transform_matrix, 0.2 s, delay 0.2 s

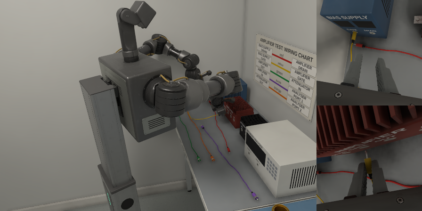R 635 123 56, 50 27 -82, -32 -82 -47, 11. L 645 298 145, 60 18 -78, -37 -80 -47, 26. Base. Camera -292 -930 836, 38 81 -45, 88 -47 -11
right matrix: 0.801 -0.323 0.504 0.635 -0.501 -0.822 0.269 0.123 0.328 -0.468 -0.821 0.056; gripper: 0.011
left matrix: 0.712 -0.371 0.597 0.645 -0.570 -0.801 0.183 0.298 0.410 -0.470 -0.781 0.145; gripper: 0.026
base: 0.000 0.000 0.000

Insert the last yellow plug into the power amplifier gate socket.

right matrix: 0.825 -0.322 0.464 0.644 -0.487 -0.823 0.294 0.119 0.287 -0.468 -0.836 0.056; gripper: 0.000
left matrix: 0.712 -0.370 0.597 0.646 -0.570 -0.801 0.183 0.298 0.410 -0.471 -0.781 0.145
